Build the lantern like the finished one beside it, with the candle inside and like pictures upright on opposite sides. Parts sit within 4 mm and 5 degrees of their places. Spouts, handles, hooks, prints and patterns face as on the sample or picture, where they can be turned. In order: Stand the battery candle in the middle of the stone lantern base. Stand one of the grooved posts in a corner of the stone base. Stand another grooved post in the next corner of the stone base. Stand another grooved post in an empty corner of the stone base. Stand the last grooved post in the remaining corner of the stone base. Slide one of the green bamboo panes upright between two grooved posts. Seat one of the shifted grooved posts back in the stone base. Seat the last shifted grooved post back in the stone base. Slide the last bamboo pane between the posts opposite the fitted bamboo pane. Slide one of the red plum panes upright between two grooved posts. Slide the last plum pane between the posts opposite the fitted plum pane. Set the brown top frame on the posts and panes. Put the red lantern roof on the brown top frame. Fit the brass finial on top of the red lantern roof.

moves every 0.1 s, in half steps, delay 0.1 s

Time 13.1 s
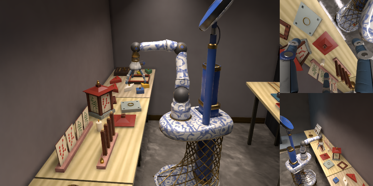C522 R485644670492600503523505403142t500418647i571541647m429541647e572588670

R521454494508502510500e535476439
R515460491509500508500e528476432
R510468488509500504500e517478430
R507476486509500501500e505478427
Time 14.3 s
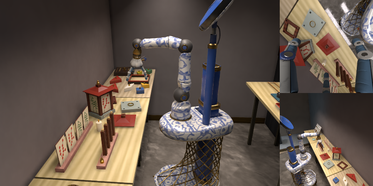C522 R486636665491598516524518405142t500418647i571541647m429541647e570577632

R486544510491500492500e456502497
R488542511490500493500
R491538511489502495500
R493532510491502496500
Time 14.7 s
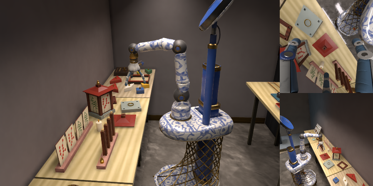C522 R483646667498600509525509404142t500418647i571541647m429541647e560577631

R494526508492500497500
R496520507491500499500
R497514505
R498508503e498500511
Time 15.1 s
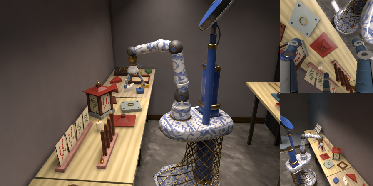C522 R482652669500600502525502403142t500418647i571541647m429541647e555578633

R502502501500500500500
hold
hold
hold
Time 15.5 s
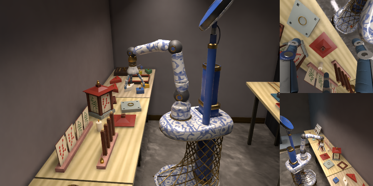C522 R482653669500600501525501403142t500418647i571541647m429541647e555578634

R499498502
R499490502e497490501
R500474500e498474499
R500458500e500462500
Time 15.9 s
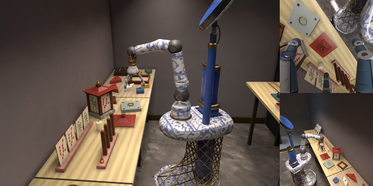C522 R482652669500600501525501403142t500418647i571541647m429541647e555577634

R500448500e500458500
R500450500e500458500
R501458498e500458500
R500460500e500458500
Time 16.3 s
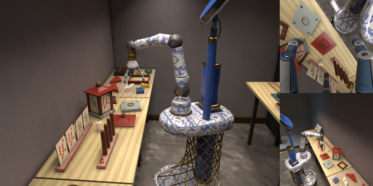C522 R482641669500600501525501403142t500418647i571541647m429541647e555569634

R500464500e497458501
R500476500e497464501
hold
hold
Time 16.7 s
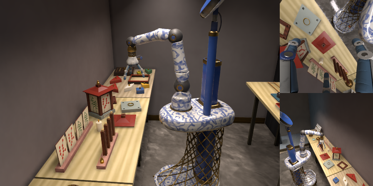C522 R482635669500600501525501403142t500418647i571541647m429541647e555560634

hold
hold
hold
B502501498
B508502489
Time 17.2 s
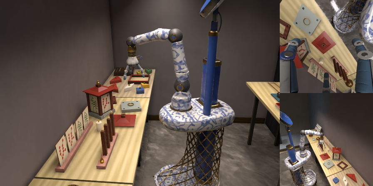C522 R482635669500600501525501403142t500418647i571541647m429541647e555560634

B516505477
B525508465
B533510455
B539511448
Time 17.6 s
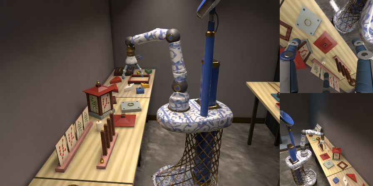C522 R479635672500600501518501402142t500418647i571541647m429541647e549560632

B541511444
B542512442
B541511444
R500500500 B538510449
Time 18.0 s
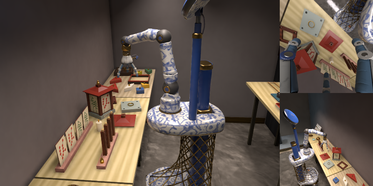C522 R471635680500600501502501400142t500418647i571541647m429541647e534560629

B532509457
B524508466
B515505478
hold
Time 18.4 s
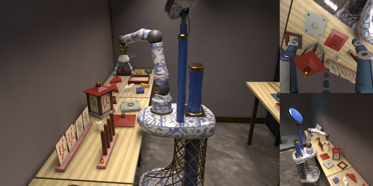C522 R465635687500600501489501401142t500418647i571541647m429541647e521560628

hold
hold
hold
hold
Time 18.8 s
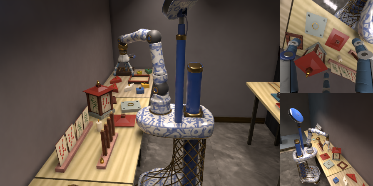C522 R465635688500600501487501401142t500418647i571541647m429541647e519560629

hold
hold
R490494486500502500500t500505500i495497500m505497500
R478492471500504500500t500511500i491495500m509495500
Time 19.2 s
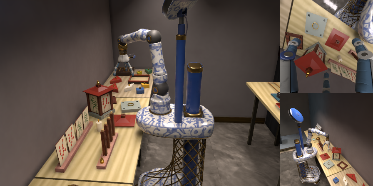C522 R465635688500600501487501401142t500418647i571541647m429541647e519560628

R466510454500508500500t500512500i490494500m510494500
R455536441500512500500t500510500i491495500m509495500
R449554435500512500500t500507500i491495500m509495500
R449560433500512500500t500505500i491495500m509495500
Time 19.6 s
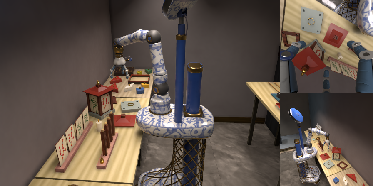C522 R456639677500600501480501402120t500432647i559534647m441534647e519560627

R450562434499512502500t500505500i491495500m509495500
R451562436499512502500t500506500i491495500m509495500
R451564436499512502500t500507500i491495500m509495500
R451564436500512500500t500508500i490494500m510494500
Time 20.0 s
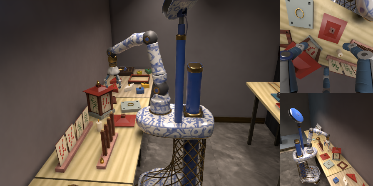C522 R445653663501600501471501404098t500439647i548528647m452528647e513561628

R453564438500512500500t500508500i490494500m510494500
R451564436499510502500t500508500i490494500m510494500
R451562436499510502500t500508500i495497500m505497500
R451562436499512502500t500508500i495497500m505497500
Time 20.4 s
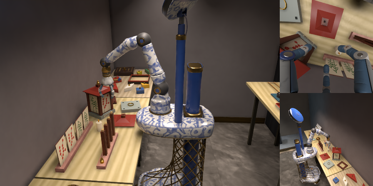C522 R434667649501600501463501407074t500449647i537521647m463521647e503563630

R451566436499512502500t500511500i496498500m504498500
R454566439499512502500t500503499i494496498m506497498
R455566441499510502500t500514497i481489494m519489494
R457566445499510502500t500504500i499500500m500499500
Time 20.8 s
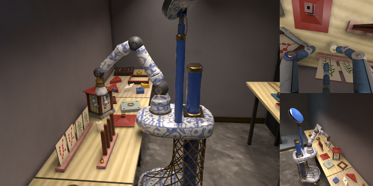C522 R423682635501600501455501411060t500458647i531518646m469518646e490569630

R464564452500508500500t500509498i493496498m507496498
R470562461500506500500t500498501i509505502m491505502
R481552478501504503500
R494538491i507504502m493504502
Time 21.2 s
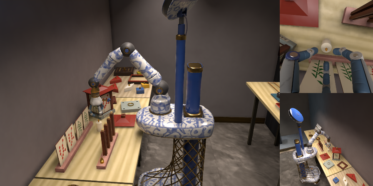C522 R416696626502600501450501413049t500465646i527516645m473515645e476578627

R498522499499502502500
R500510500
hold
R502500501
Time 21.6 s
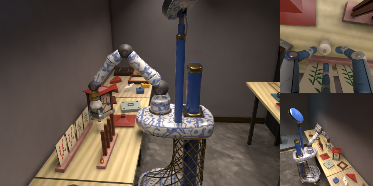C522 R415700625501600500449501414058t500463646i532518647m468518647e473580627

hold
hold
hold
R501516503
R500536507
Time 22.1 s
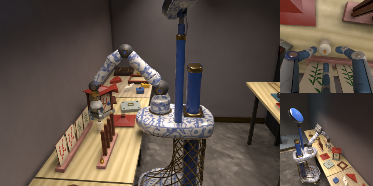C522 R415701625500600500449500414058t500463646i532518647m468518647e473580627

R499548504
R501548503
R502542501
R500530500
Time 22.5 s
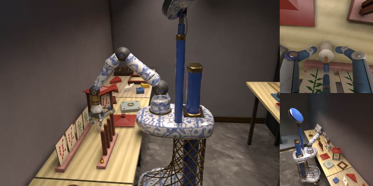C522 R415711626501600500449501414058t500463646i532518647m468518647e468585628

R500516500
hold
hold
Rt500502500i497499500m503499500
Rt500508500i493496500m507496500
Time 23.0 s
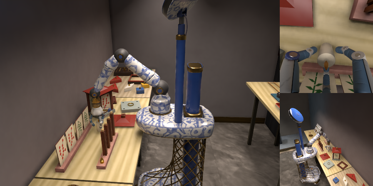C522 R415714626500600500449501414058t500463646i532518647m468518647e466588628

Rt500512500i490494500m511494500
Rt500512500i490494500m511494500
Rt500501500i498499499m502499499
Rt500505497i491494495m507496496
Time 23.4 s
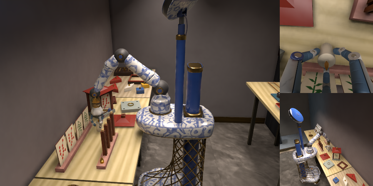C522 R415714626500600500449501414040t500472647i524515648m477514647e466588628

Rt500511494i484489491m515491492
Rt500511496i486491494m513492494
Rt500512495i485491493m514492493
Rt500513495i483490492m516491493
Rt500515494i481488491m518490491
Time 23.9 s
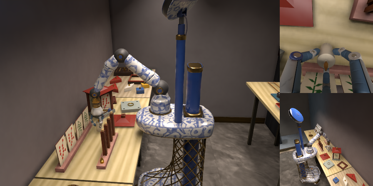C522 R415714626500600500449501414038t500472646i523514646m477513646e466588628

hold
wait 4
R500496500
hold
hold
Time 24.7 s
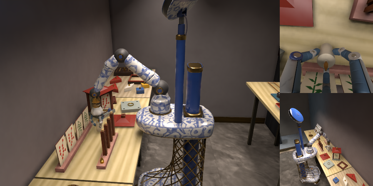C522 R415714626500600500449501414037t500473646i523513646m478513645e466588628

hold
R501476498
R501448498
R503420502
R509404508
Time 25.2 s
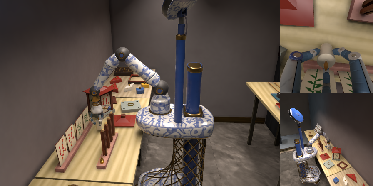C522 R415708626500600500449501414037t500473646i523513646m478513645e469584627

R530410527
R554426545501498498500
R571448559
R578464566
